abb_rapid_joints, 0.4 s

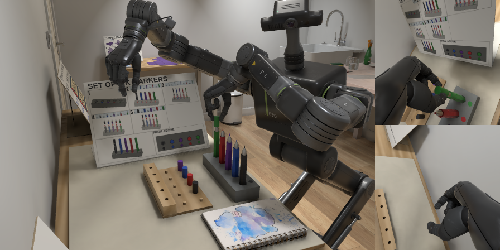R joints 130 23 -86 61 -84 79 -165, 649 -100 314, 0 0 -100, 89 45 0, 17, tips 15 25 124, 15 69 126, 6 44 74, -10 40 66, -21 39 60. L joints 108 20 -65 122 80 -85 50, 373 -56 188, 0 -1 -100, -60 80 -1, 4, tips 16 -32 124, 16 -59 125, 6 -45 63, -10 -43 55, -22 -42 50. Torso joints 150. Base. Camera 1026 709 536, -54 -77 -35, -81 58 -2
T_ROB_R: MoveAbsJ [129.5,22.8,-85.5,61.2,-84.0,78.7,-165.2], vmax, fine, tool0;
T_ROB_R: g_MoveTo 16.7;
T_ROB_R: Set_thumb [15.3,24.6,124.2];
T_ROB_R: Set_index [15.4,68.9,125.6];
T_ROB_R: Set_middle [6.2,43.6,74.2];
T_ROB_R: Set_ring [-10.0,40.3,65.8];
T_ROB_R: Set_little [-21.0,38.9,59.7];
T_ROB_L: MoveAbsJ [108.4,19.6,-65.4,121.8,80.4,-85.3,50.1], vmax, fine, tool0;
T_ROB_L: g_MoveTo 4.5;
T_ROB_L: Set_thumb [15.9,-32.3,123.8];
T_ROB_L: Set_index [16.0,-58.9,125.2];
T_ROB_L: Set_middle [6.3,-44.8,62.5];
T_ROB_L: Set_ring [-9.9,-43.3,55.4];
T_ROB_L: Set_little [-21.7,-41.7,50.4];
Set_torso [150.2];
Set_base [0.0,0.0,0.0];

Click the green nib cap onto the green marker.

T_ROB_R: g_MoveTo 16.8;
T_ROB_R: Set_thumb [15.4,24.0,124.2];
T_ROB_R: Set_index [15.3,68.7,125.5];
T_ROB_R: Set_middle [6.1,43.7,74.5];
T_ROB_R: Set_ring [-10.1,40.3,65.9];
T_ROB_R: Set_little [-20.6,38.8,59.7];
T_ROB_L: MoveAbsJ [107.3,19.8,-66.2,122.7,79.0,-84.8,50.4], vmax, fine, tool0;
T_ROB_L: g_MoveTo 0.0;
T_ROB_L: Set_thumb [16.3,-44.2,119.9];
T_ROB_L: Set_index [17.3,-47.9,120.9];
T_ROB_L: Set_middle [6.3,-44.6,63.0];
T_ROB_L: Set_ring [-10.0,-43.5,55.1];
T_ROB_L: Set_little [-21.0,-40.9,51.0];
Set_base [-0.1,0.0,0.0];
